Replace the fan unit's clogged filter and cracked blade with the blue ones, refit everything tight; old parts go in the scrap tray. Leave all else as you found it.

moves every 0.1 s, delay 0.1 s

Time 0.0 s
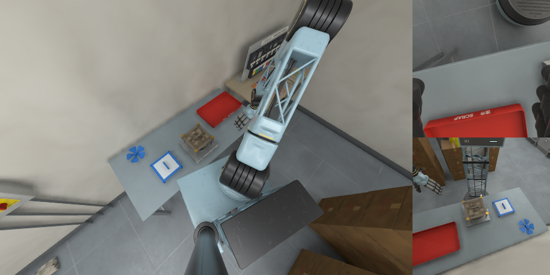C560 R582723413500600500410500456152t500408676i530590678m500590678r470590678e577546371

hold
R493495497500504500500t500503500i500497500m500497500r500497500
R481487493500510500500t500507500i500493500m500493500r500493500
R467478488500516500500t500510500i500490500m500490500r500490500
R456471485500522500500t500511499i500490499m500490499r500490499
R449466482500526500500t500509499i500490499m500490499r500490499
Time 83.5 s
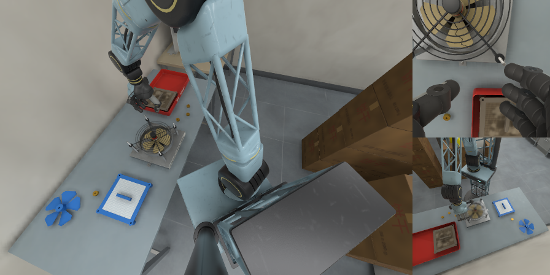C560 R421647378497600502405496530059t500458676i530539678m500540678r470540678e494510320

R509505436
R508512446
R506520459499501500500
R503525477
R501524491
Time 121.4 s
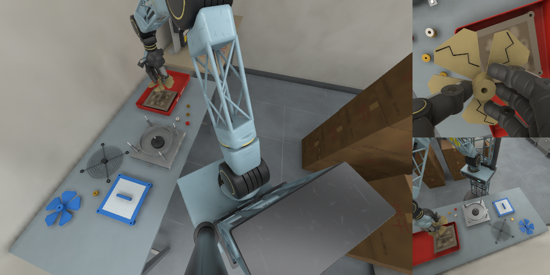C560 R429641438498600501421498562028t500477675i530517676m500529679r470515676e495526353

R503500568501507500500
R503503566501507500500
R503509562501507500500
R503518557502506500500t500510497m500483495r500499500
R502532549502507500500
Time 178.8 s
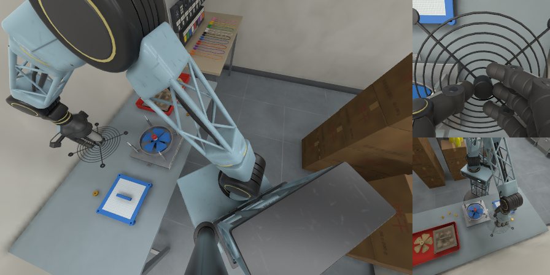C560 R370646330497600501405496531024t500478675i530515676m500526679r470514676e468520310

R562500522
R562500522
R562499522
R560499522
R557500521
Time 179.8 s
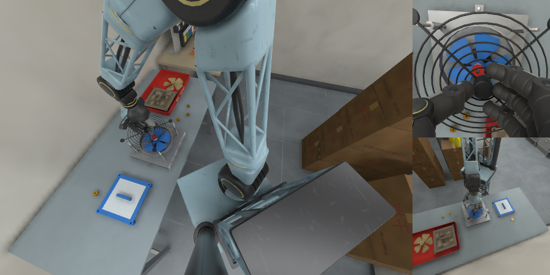C560 R424648349497600500405497530024t500478675i530515676m500525679r470514676e502504306

R504507502
hold
hold
hold
hold
R499501500501500501500
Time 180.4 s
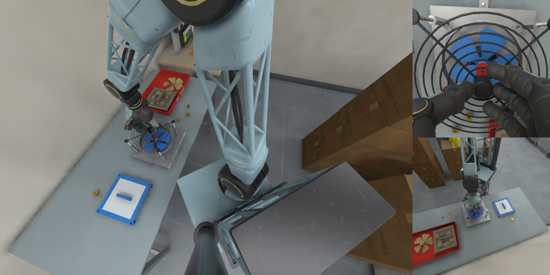C560 R426651350498600500405498530024t500478675i530515676m500526679r470514676e502505308

R498503500501500502500
R499504500
R500505500
R500505500
R500505500
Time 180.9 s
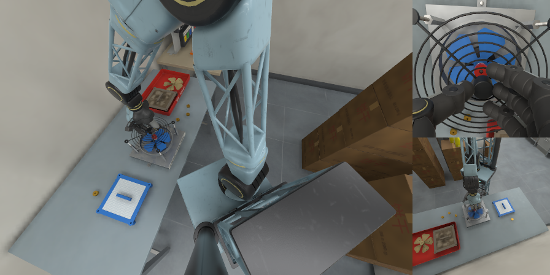C560 R425653350496600501405496530024t500478675i530515676m500526679r470514676e502505308

R500505500
R500505500
R500505500
R500505500
R500505500
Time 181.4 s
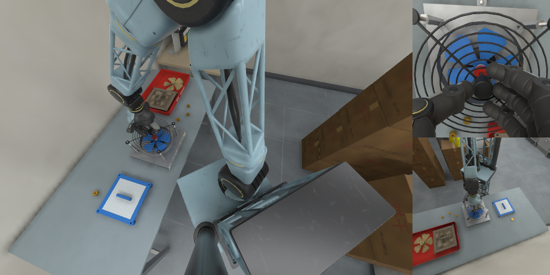C560 R425656350496600501405496530024t500478675i530515676m500526679r470514676e500506309

R500505500
R500505500
R501506500
R501506500
R500506500
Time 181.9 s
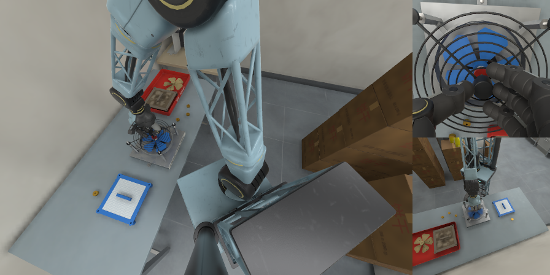C560 R425659350496600501405496530024t500478675i530515676m500526679r470514676e498506311

R500505500
R500505500
R501505500
R500505500
R500505500
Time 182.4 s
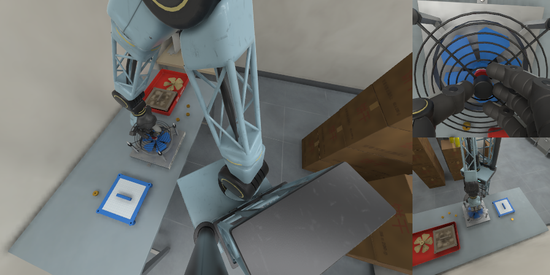C560 R425662350496600501405496530024t500478675i530515676m500526679r470514676e496507312

R500505500
R501505500
R500505500
R500503500
R500499500
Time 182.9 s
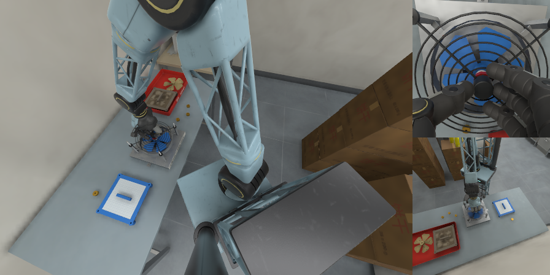C560 R425665350496600501405496530024t500478675i530515676m500526679r470514676e495508313

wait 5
R500500500t500508498i500499500m500487496r500499500
Rt500503499m500494499
Rt500499500i500501500m500501500r500501500
hold
Rt500499500i500502500m500501500r500502500
Rt500499500i500502500m500501500r500502500
Rt500498500i500503500m500502500r500503500
Rt500493500i500508501m500505499r500508501
Rt500487500i500513501m500507499r500514501
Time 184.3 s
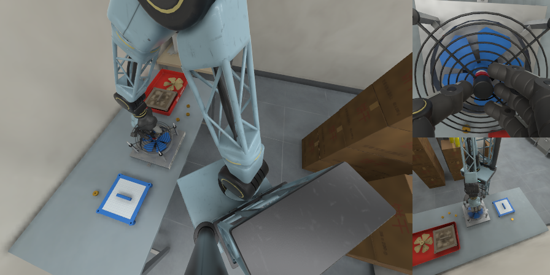C560 R425664350496600501405496530029t500476675i530517676m500528680r470516676e495508313

Rt500486500i500512501m500504499r500513501
Rt500487500m500501499r500509501
R500492500i500504501
R500478500500501500500m500499500
R497465491500507500500t500502500r500501500
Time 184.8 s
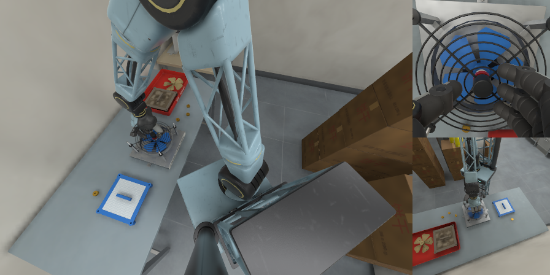C560 R425662350496600501405496530048t500461675i530530678m500532678r470530678e495508313

R491460475500516500500t500505501i500501500r500501500
R484467459500523500500t500506501
R479479448500525500500
R477491443500526500500
R476497441499526499500
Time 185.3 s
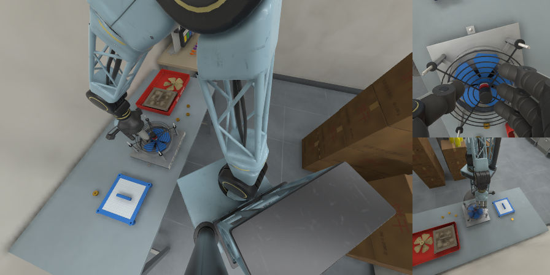C560 R418647333496600503420495559043t500465676i530532678m500532678r470531678e503503301

R476499440499525500500
R475500439499526500500
R476500438500526500500
R475501438500527500500
R475503438499527500500
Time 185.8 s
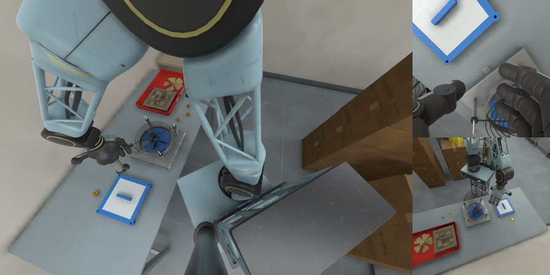C560 R406647302498600504454495589043t500466676i530532678m500532678r470531678e497504293

R476513440499527500500
R478526444499527500500
R482542455499527501500
R487552467499527501500
R493554481499524501500
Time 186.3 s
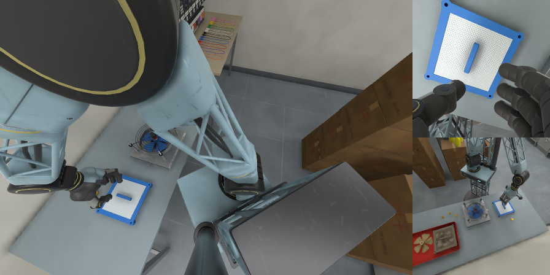C560 R395659274501600504500496600043t500466676i530532678m500532678r470531678e480510285

R496549491500520501500
R499538498500514501500
R501528500500509501500
R501516500
hold
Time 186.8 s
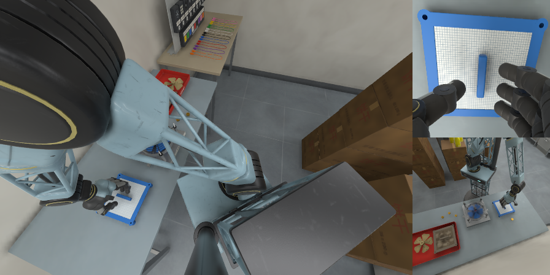C560 R394680270502600504527496596043t500466676i530532678m500532678r470531678e464519279

R500500501
hold
hold
R499507500t500504500i500497500m500496500r500497500
R498514500499501500500t500507500i500493500m500493500r500494500
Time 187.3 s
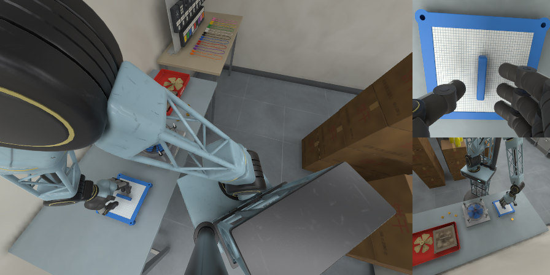C560 R393681271501600504527496596043t500466676i530532678m500532678r470531678e463520278

R498518500t500510500i500490500m500490500r500490500
R499516501t500512500i500489500m500489500r500489500
R501511500t500512500i500488500m500488500r500488500
R501508500t500503499i500498499m500498499r500499499
R500504500t500509496i500495498m500495498r500496498
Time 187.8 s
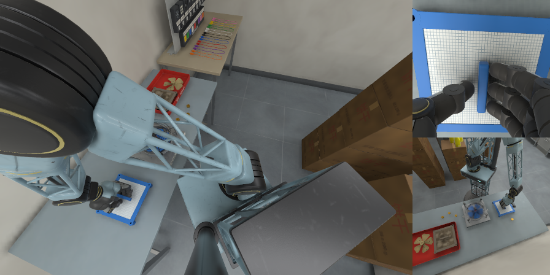C560 R393688270501600503528497596015t500480676i530518678m500518678r470518678e457524278

Rt500517493i500491497m500491497r500491497
Rt500522491i500488497m500487497r500487497
Rt500519492i500489497m500488497
Rm500489496
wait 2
R500486500
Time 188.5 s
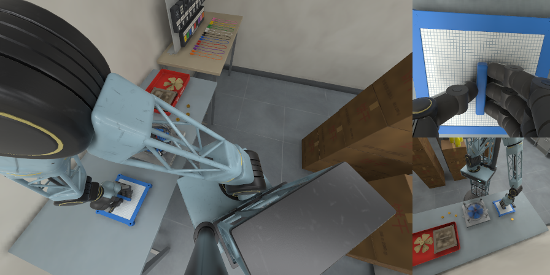C560 R393689270501600503528497596008t500484675i530515677m500515678r470515677e457524278

R500471501500499500500
R501455501500492501500
R502447502500485500500
R503440506500479500500
R505437512500476500500
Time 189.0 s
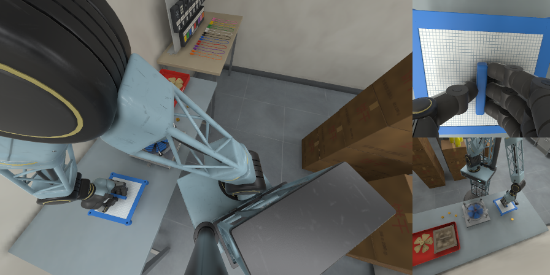C560 R393673271500600503518497598008t500484674i530515677m500515678r470515678e468517280

R508439521500475500500
R512445530500475499500
R517458542500475499500
R521472551500474499500
R524486558500474499500
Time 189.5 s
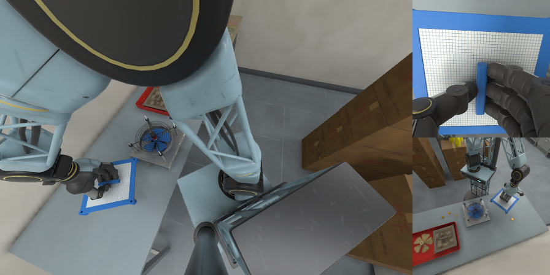C560 R398645283498600503475496597008t500484674i530515677m500515678r470515678e491506288

R525495560500475499500
R525500561500475500500
R525500561500474500500
R525500561501474500500
R525500561501475500500
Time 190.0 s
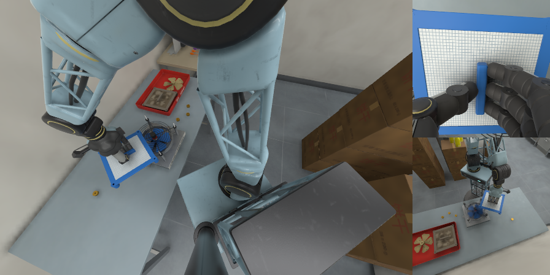C560 R410641313497600502435497576008t500484674i530515677m500515678r470515678e503503294

R524500559501476500500
R523500555501477499500
R520501548501480499500
R516504539501483500500
R511509527500486500500
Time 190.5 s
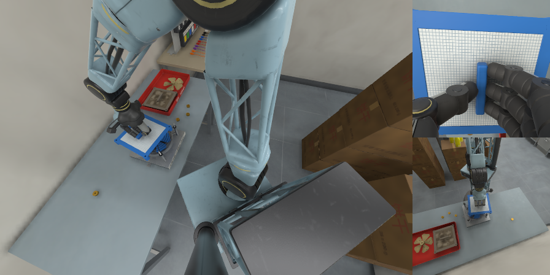C560 R422642342497600501410497544008t500484674i530515677m500515678r470515678e506502301

R507513517500490500500
R503510508501494500500
R501504502501498500500
hold
hold
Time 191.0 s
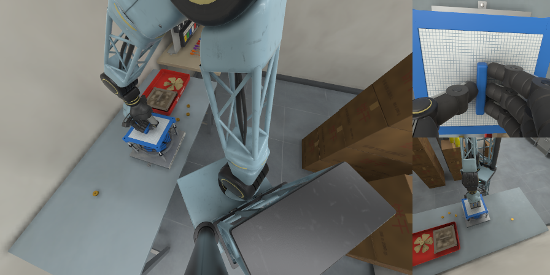C560 R425646350496600501405496529008t500484674i530515677m500515678r470515678e505503305

hold
R500500500501500501500t500518492r500489495
R499501500501500503500
R498503500501500503500
R499505500
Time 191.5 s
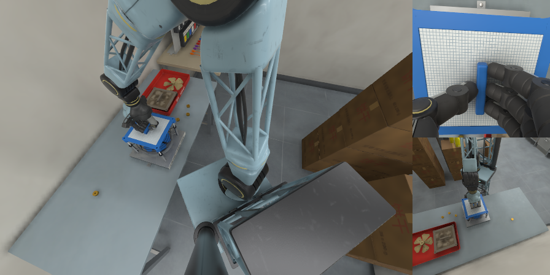C560 R425646350495600502405495530008t500484675i530515678m500515678r470515677e505503304

R500506500500500501500
R500506500
R500505500
R500506500
R500500500
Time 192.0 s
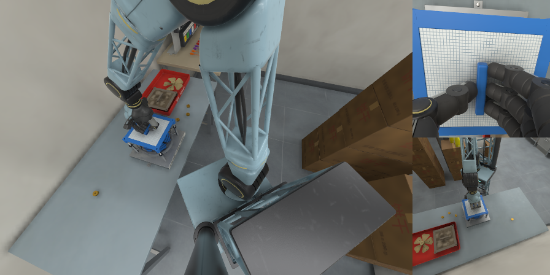C560 R424649350493600502405492530008t500484674i530515678m500515678r470515677e504504305

hold
R500500500
hold
hold
hold
R500499500
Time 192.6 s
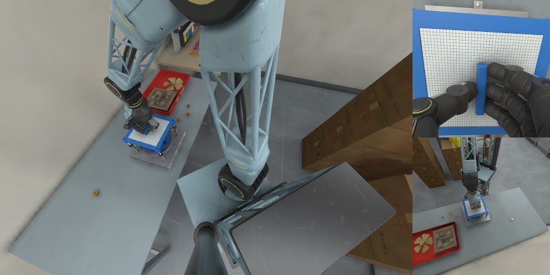C560 R424649350493600502405493530008t500484674i530516678m500515678r470515677e505504305

R500498500
R500497500
hold
R500500500
R500502500
R500504500
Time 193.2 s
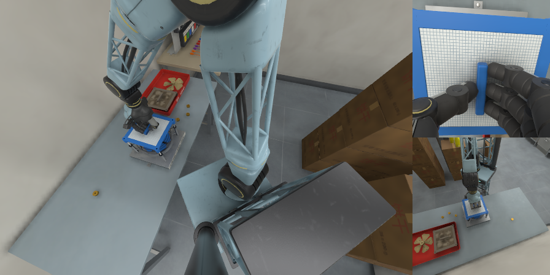C560 R424648350493600502405493530008t500484674i530516678m500515678r470515677e505503305

R500505500
R500500500
hold
R500497501
hold
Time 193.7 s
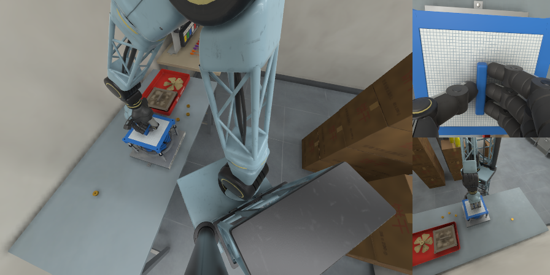C560 R424649350493600502405492530008t500484675i530515678m500515678r470515677e505504305

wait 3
R500499500
R500498500
R501497500t500517493i500489495r500490496
R502498500
R502501500
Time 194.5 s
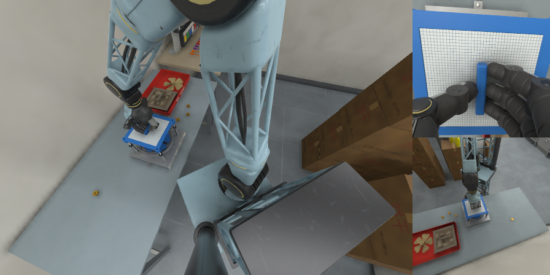C560 R424648350493600502405493530008t500484675i530515678m500515678r470515677e505503305

R501503500
R500505500
R500500500
hold
R500500500
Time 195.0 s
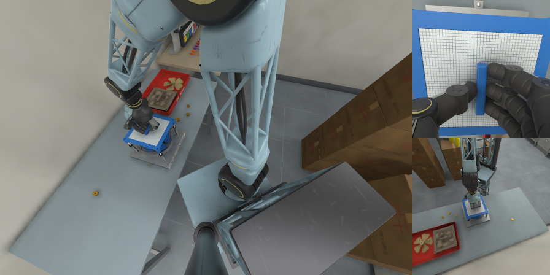C560 R425648350493600502405493530008t500484675i530515677m500515678r470515677e505503305

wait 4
R500499500
R500498500
R500498499
R499498499
R499500499
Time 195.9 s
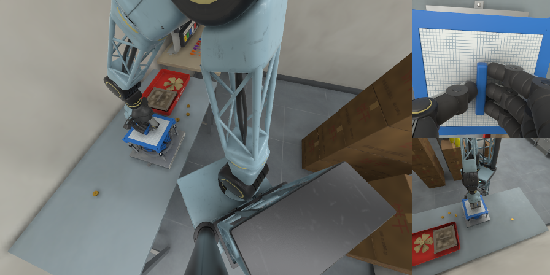C560 R425648350493600502405493530008t500484675i530515677m500515678r470515677e505503305

R499503499
R500505500
R500506500
R501505500
R501506500
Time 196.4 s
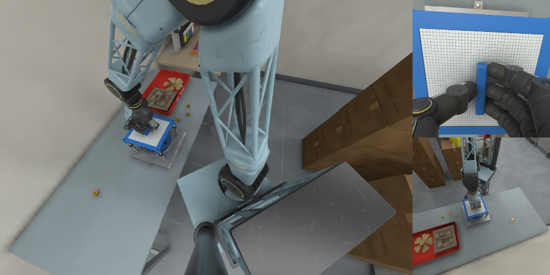C560 R424650349493600502405493530008t500483675i530515677m500515678r470515677e504504305

R500505500
R500506500
R500505500
R501505500
R500505500
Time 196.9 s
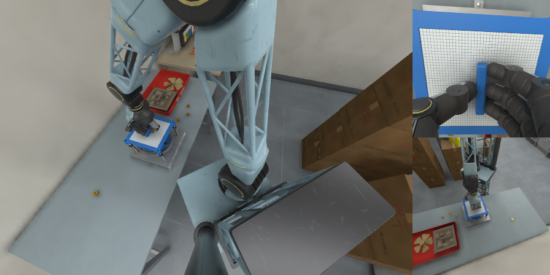C560 R424653349493600502405493530008t500483675i530515677m500515678r470515677e503504307

R500506500
R500506500
R501506500
R501505500
R500505500
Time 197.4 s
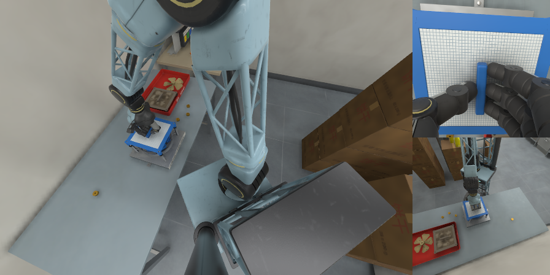C560 R424656349493600502405493530008t500483675i530515677m500515678r470515677e501505308

R500505500
R500506500
R500506500
R500506500
R500500500
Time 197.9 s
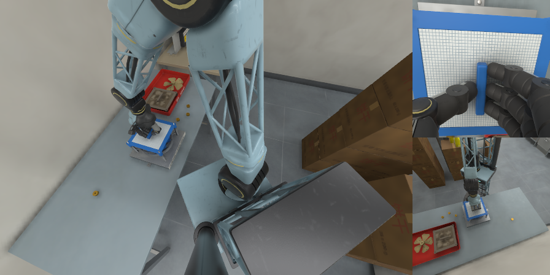C560 R424658349493600502405493530008t500484675i530515677m500515678r470515677e499506309

hold
R500500500
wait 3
Rt500512495i500492497m500492496r500493497
Rt500503499i500498499m500498499r500498499
Rt500499500i500501500m500501500r500501500
hold
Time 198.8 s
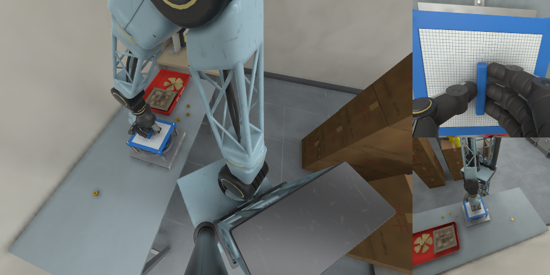C560 R424658349493600502405493530010t500483675i530516678m500516678r470516677e499506309

Rt500499500i500501500m500501500r500501500
Rt500499500
Rt500497500i500503500m500503500r500503500
Rt500491500i500507500m500508500r500507500
Rt500485500i500510500m500511500r500511500
Rt500480500i500512500m500512500r500513500
Rt500477500i500513500m500512500r500513500
Rt500476500i500512500m500512500r500512500
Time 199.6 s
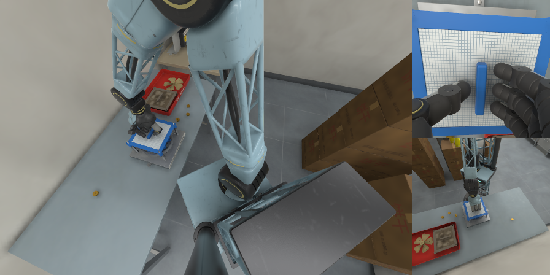C560 R424658349493600502405493530033t500471674i530526678m500527678r470527677e499506309

Rt500480500
R501499500i500505500
R501488501t500492501r500502501
R503476504t500501501
R512471517500501500500t500509501
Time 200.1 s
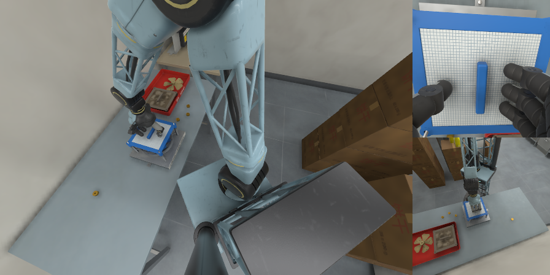C560 R425657349493600502405493530069t500447675i530539678m500539678r470539678e501505308

R523476533500502499500t500512501
R532487547
R536495553499501498500
R538500555499502498500
R538500556500502498500
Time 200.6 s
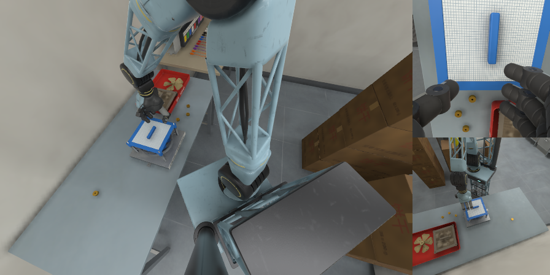C560 R436647366494600502405494531058t500457676i530539678m500539678r470540678e508503309

R538500556500502498500
R539501555
R537509554500502498500
R535519551
R529535543500502498500
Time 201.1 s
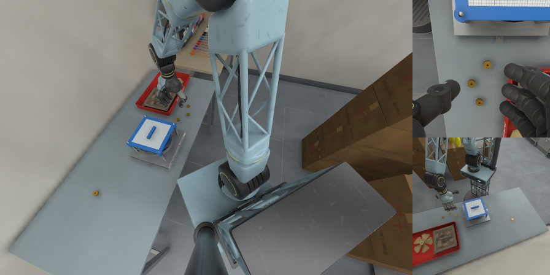C560 R456648395497600500406497535058t500458676i530539678m500539678r470540678e509506320

R523548534
R516557523501501499500
R510558514501501499500
R505554506501502499500
R501547502
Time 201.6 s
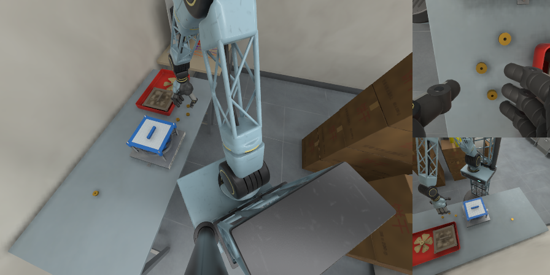C560 R467671410499600499407499537058t500458676i530539678m500539678r470540678e503517342

R500536500501501499500
R500527499
R500515499
hold
R500500500
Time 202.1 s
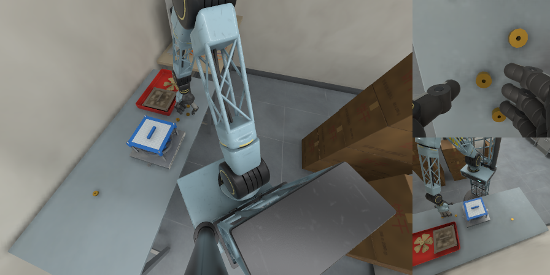C560 R467689411500600500408500538058t500458676i530539678m500539678r470540678e497525352

hold
hold
R499506500t500503500i500497500m500497500r500496500
R499512500t500507500i500494500m500494500r500493500
R499516500t500510500i500491500m500490500r500490500
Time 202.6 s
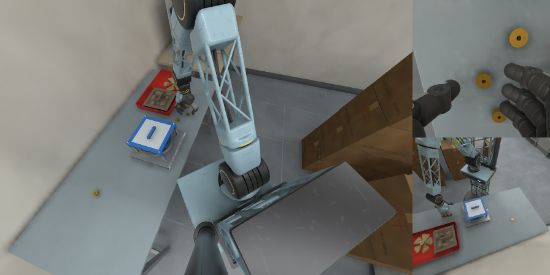C560 R467689411500600500408500538057t500459676i530539678m500539678r470539678e497525352

R500514500t500512500i500489500m500489500r500489500
R500511500t500512500i500489500m500488500r500488500
R500508500t500512500i500489500m500488500r500488500
Ri500493500m500493500r500497500
Rt500506498i500498499m500498499r500496499
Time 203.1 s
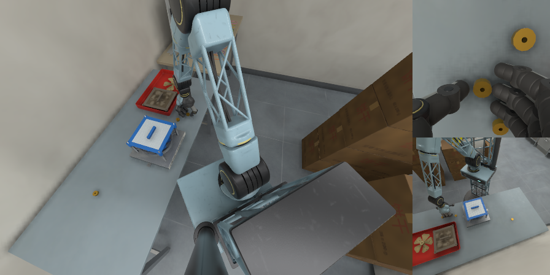C560 R467695411500600500408500538028t500473676i530524678m500524678r470524678e495529356

Rt500511496i500497499m500496498r500495498
Rt500514494i500495498m500493497r500492497
Rt500513496r500494498
Ri500496499m500492498r500496499
hold
